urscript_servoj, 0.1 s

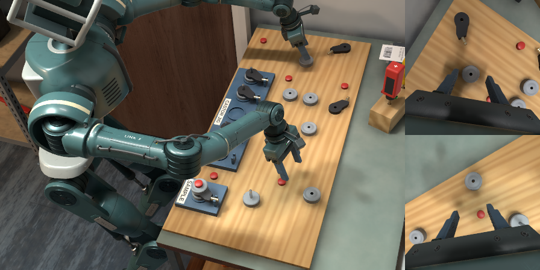R joints 86 16 -105 67 -105 72 -93, 604 -114 84, 26 -15 -95, -51 -86 0, 63. L joints 76 40 -86 48 80 -59 13, 660 398 77, 35 3 -94, 6 -100 -1, 63. Torso joints 367. Base. Camera 598 -1096 1390, -15 64 -75, 99 9 -12
servoj([1.4991, 0.2734, -1.8290, 1.1620, -1.8412, 1.2564, -1.6154]) # right
rq_move(108) # right
servoj([1.3185, 0.7001, -1.4924, 0.8404, 1.3919, -1.0283, 0.2345]) # left
rq_move(110) # left
set_torso([0.367])
set_base([0.000, 0.000, 0.0000])

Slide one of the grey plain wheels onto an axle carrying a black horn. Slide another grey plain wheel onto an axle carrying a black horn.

servoj([1.4831, 0.2804, -1.8393, 1.0257, -1.8662, 1.1725, -1.7883]) # right
servoj([1.2954, 0.6884, -1.4905, 0.8210, 1.3766, -0.9862, 0.2473]) # left
set_base([0.000, 0.000, -0.0001])
